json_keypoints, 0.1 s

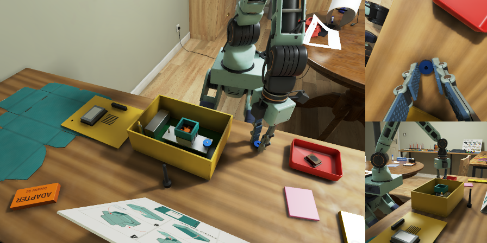R 435 133 27, 0 1 -100, 75 66 1, 26. Base. Camera 905 56 545, -66 -25 -71, -32 95 -4
{"arm": {"points": [435.2, 131.2, 146.8, 418.2, 117.6, 26.6, 452.4, 147.8, 27.0]}, "base": [0.0, 0.0, 0.000]}

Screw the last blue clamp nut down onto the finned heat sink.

{"arm": {"points": [435.4, 132.3, 152.8, 427.9, 125.9, 32.8, 442.7, 139.5, 32.9]}, "base": [-0.1, 0.0, 0.000]}
